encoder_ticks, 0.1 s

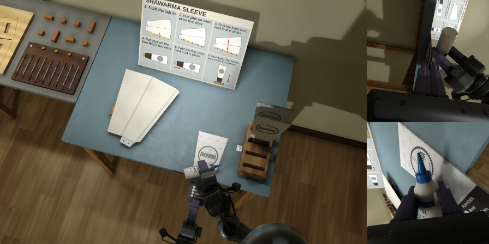R joints 11 13 -58 97 32 -55 -73, 493 4 820, 71 15 -69, -67 -15 -72, 39. L joints 2 20 -82 77 66 10 -59, 374 35 782, 95 -30 0, 0 0 100, 4. Torso joints 457. Base. Camera 206 81 2091, 35 -1 -94, -3 -100 0
2169,2196,1394,3152,2411,1421,1220,39,2070,2275,1120,2926,2796,2160,1382,4,457,0,0,2048

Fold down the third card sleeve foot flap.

2184,2208,1390,3191,2434,1389,1203,1,2069,2275,1120,2925,2796,2160,1382,0,458,0,0,2048
